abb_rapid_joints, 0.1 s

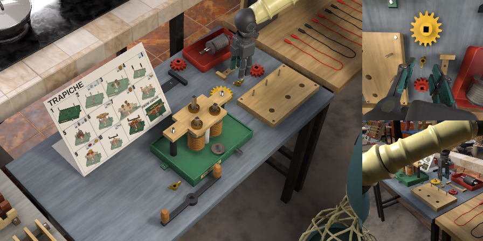R joints 119 36 50 106 -72 -64 -9, 730 -157 72, 0 0 -100, 92 -40 0, 44. Torso joints 582. Base. Camera 44 1128 1407, 40 -52 -75, -80 -60 0
MoveAbsJ [118.9,36.2,50.3,105.8,-71.7,-64.1,-9.4], vmax, fine, tool0;
g_MoveTo 43.9;
Set_torso [582.4];
Set_base [0.0,0.0,0.0];

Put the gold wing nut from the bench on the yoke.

MoveAbsJ [117.1,35.7,49.1,105.7,-73.9,-62.0,-8.0], vmax, fine, tool0;
